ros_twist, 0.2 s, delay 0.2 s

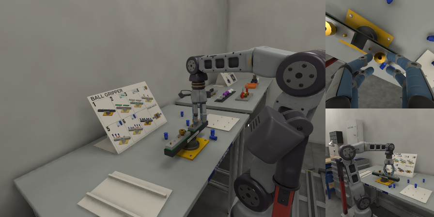R 584 -94 117, 0 0 -100, 52 -85 0, 31, tips 18 -23 147, 18 24 146, -18 23 146, -18 -23 146. Base. Camera 254 590 424, 59 -75 -30, -80 -60 -8

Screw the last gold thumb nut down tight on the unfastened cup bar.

twist: {linear: {x: 0.040, y: -0.012, z: -0.001}, angular: {x: 0.00, y: 0.00, z: 2.12}}
gripper: {position: 0.031}
thumb: {thumb_x: 0.000, thumb_y: 0.000, thumb_z: 0.000}
index: {index_x: 0.000, index_y: 0.000, index_z: 0.000}
middle: {middle_x: 0.000, middle_y: 0.000, middle_z: 0.000}
ring: {ring_x: 0.000, ring_y: 0.000, ring_z: 0.000}
cmd_vel: {linear: {x: 0.000, y: 0.000}, angular: {z: 0.00}}
